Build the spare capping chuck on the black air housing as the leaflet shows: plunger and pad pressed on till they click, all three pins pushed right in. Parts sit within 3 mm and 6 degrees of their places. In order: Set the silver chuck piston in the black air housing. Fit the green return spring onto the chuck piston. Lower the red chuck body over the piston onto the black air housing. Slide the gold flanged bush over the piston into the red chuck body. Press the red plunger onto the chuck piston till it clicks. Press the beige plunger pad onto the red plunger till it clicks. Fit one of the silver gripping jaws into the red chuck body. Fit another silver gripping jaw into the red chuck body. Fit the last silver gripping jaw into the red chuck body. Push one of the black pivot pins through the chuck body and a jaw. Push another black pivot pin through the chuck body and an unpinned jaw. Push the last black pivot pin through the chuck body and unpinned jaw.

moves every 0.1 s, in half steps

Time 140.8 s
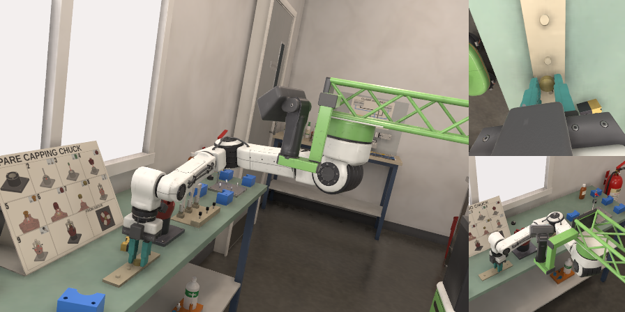C511 R455637504500600500402500522023e506563572

hold
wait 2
R502498499
R502490499
R500476500500502500500
R500454506500504500500e503468508
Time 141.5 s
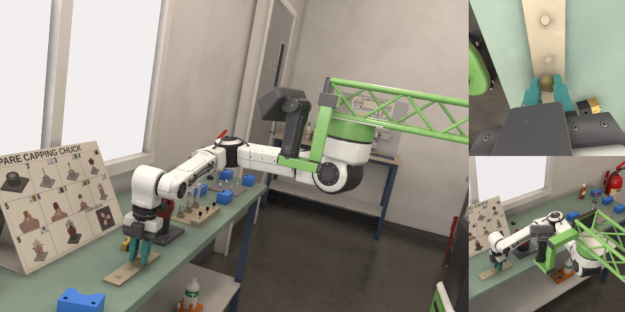C511 R456636504500600500402500522023e506562572

R499434517500508500500e507458515
R500416538500522500500e518448530
R499408559500534500500
R499406578500540500500
R500412589499542498500
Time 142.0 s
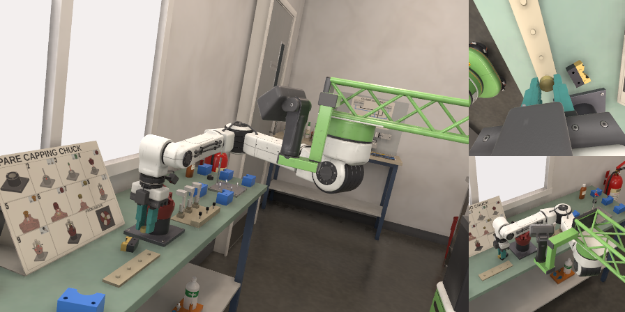C511 R455614515499600500410499543023e512550580

R500420597499542498500e550450549
R498426602500542500500e553448546
R498434608502542499500
R498440610502544499500
R501450611500542500500
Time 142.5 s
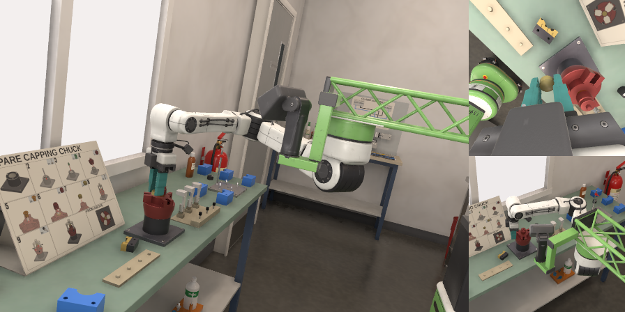C511 R455597539500600500429500571023e526539592

R500460608500538500500e548476530
R499482591500528500500e537488523
R500500570502518499500e524498515
R501516542
R499518517500504500500
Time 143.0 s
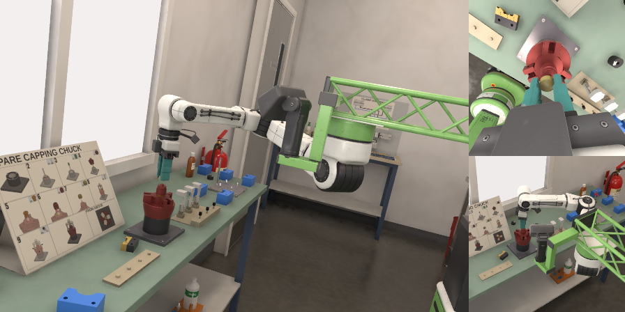C511 R456592563500600500450500587023e535537598

R499512504
R501506502500500500500
hold
hold
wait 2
R499498498
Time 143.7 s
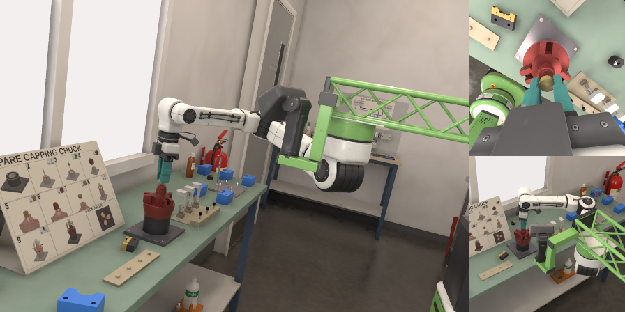C511 R456594564500600500451500587023e535538598

hold
R499498498
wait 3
R502500499
R502504499
R503508501
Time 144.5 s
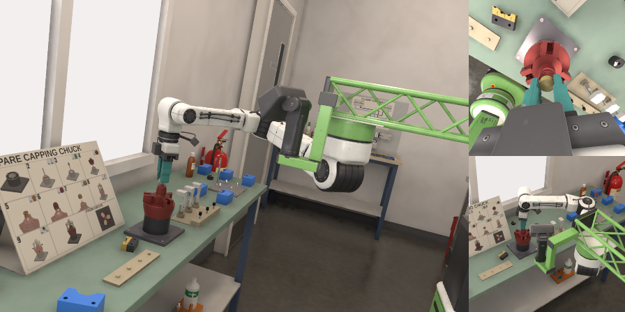C511 R456594563500600500451500587023e535538598

R503510501
R502510499
R500510500
R500510500
R500510500
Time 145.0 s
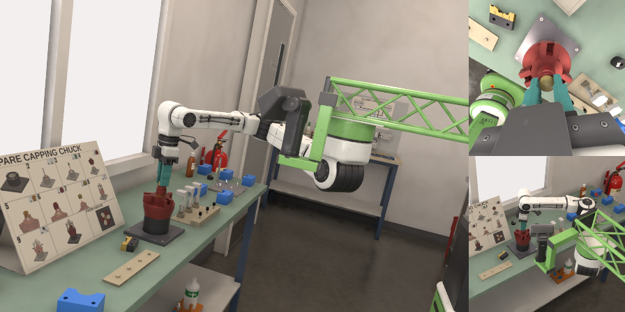C511 R456597564500600500451500587023e535540598

R500510500
R500514500
R500516500
R502518499
hold
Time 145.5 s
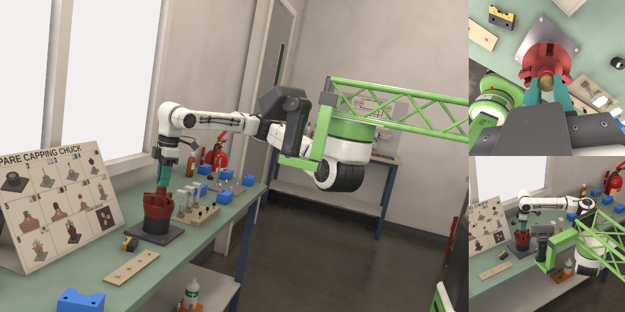C511 R456597564499600500451499587023e535540598

hold
R500514500
R500512500
R502506499
R502500499
R500496500
R499494498
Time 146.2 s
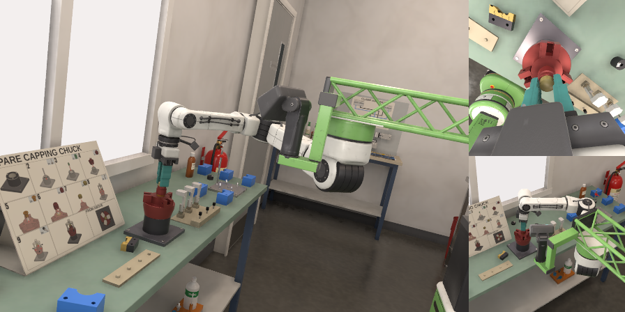C511 R456597564500600500451500587023e535540598

hold
hold
hold
R502498499
R502500499500500500510
hold
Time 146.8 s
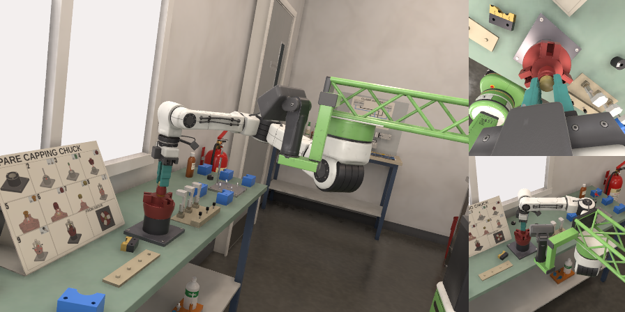C511 R456597563500600500451499587023e535540598

R500500500
hold
hold
hold
R502488499e502488499
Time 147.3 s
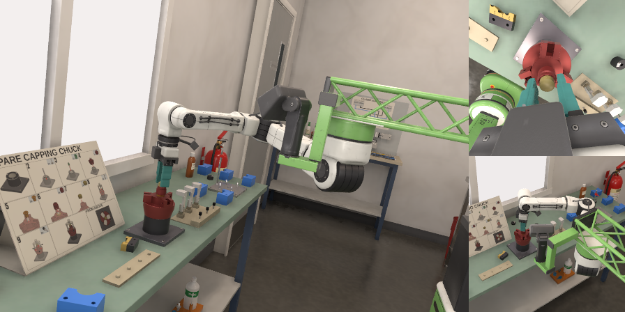C511 R456597563500600500451500587033e535540598

R501476504500500500511e504480499
R503462516500506500500e511478503
R509458533500514500500e521476508
R519466565500532500500e537480517
R527486594500548500500e551492525
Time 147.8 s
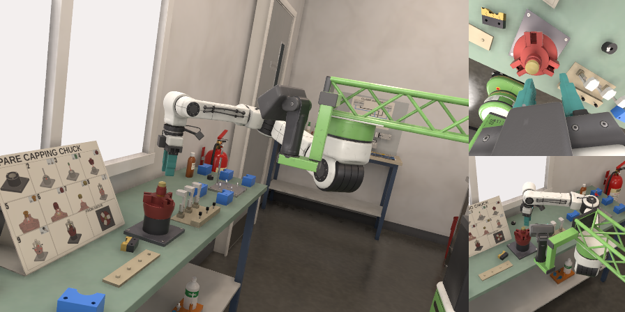C511 R459589573500600500466499594044e539535600

R531510614500558500500e556502528
R531528618500562500500e553512527
R529544613500562500500e545520523
R528556603500560500500e536528520
R522562579500550500500e526530515
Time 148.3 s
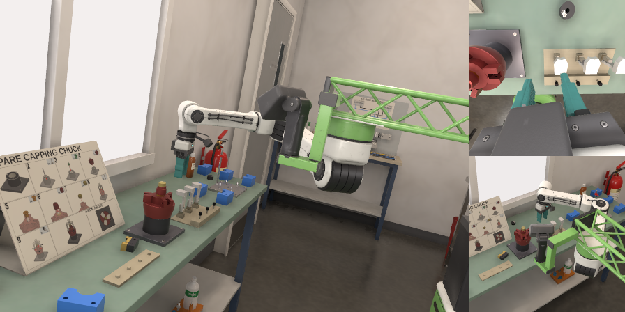C511 R467599602500600500519500598044e552539606

R515562552500536500500
R506548525500520500500
R503532509
R501516502
hold
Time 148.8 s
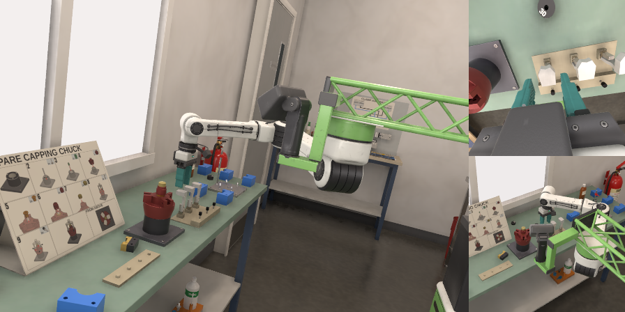C511 R468608607500600500531500595044e554545608

hold
hold
R500502500
R500510500
R502520499502500499500
R502530499
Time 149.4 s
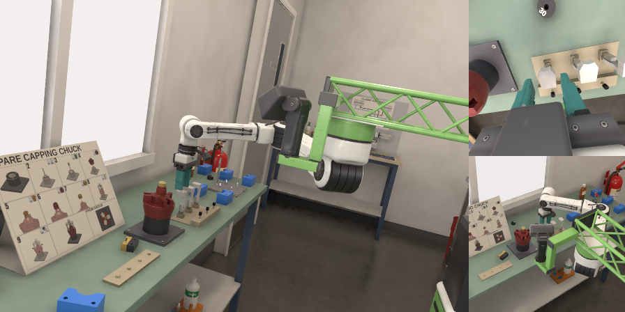C511 R468611607500600500531500595044e554546608

R500534500
R500534500
R500524500
R502514499500500500460
R502506499500500500460
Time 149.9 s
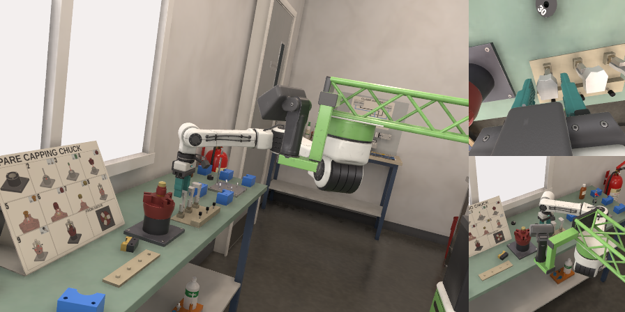C511 R468617607500600500531499595044e554550608

R500502500500500500460
hold
hold
hold
hold
R502500499500500500463
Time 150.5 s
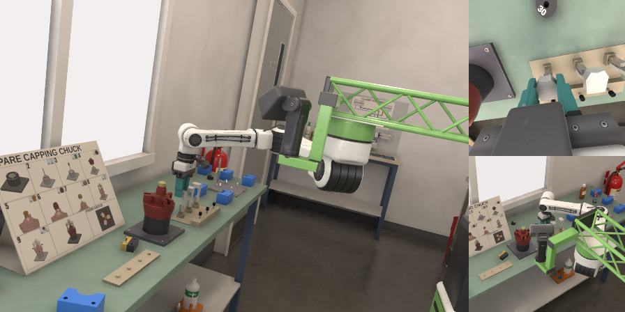C511 R468618607500600500531500595030e554551608

hold
hold
R500498500
R500488500e502484499
R500474500
R499452496500494500500
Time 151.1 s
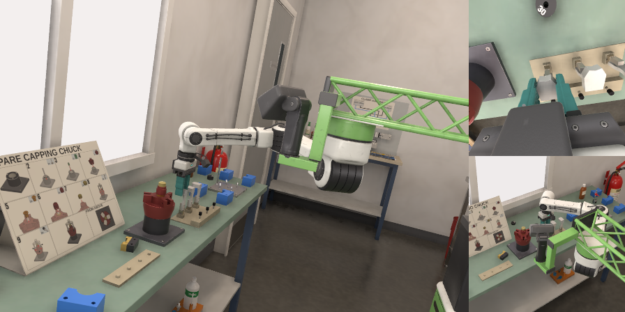C511 R468616607500600500531499595030e554548608

R497436492500484500500
R496426482500462500500
R493424473500440500500e494462494
R489428461500428500500e489462491
R487432454500426500500e484464489
